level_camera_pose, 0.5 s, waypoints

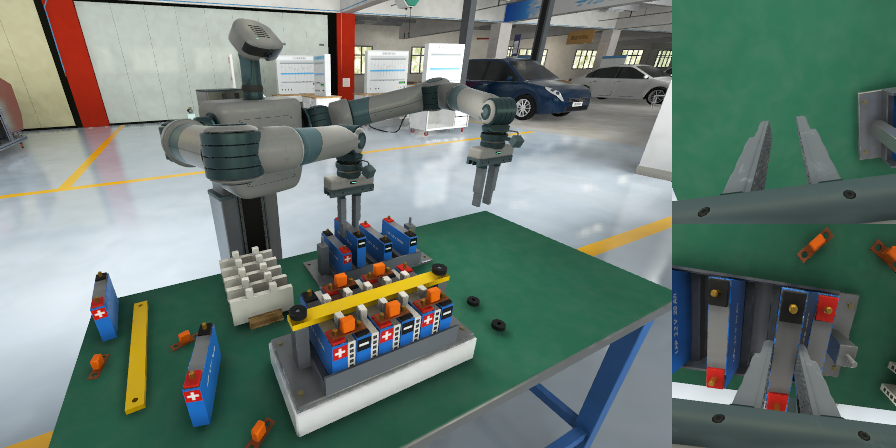R 31 412 839, 1 100 0, -91 1 -42, 27. L 437 361 929, 0 100 0, -91 0 -42, 32. Base. Camera 538, -1 42 91, 100 2 0
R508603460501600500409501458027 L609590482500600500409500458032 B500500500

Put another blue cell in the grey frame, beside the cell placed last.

R508611460501600500409501458017
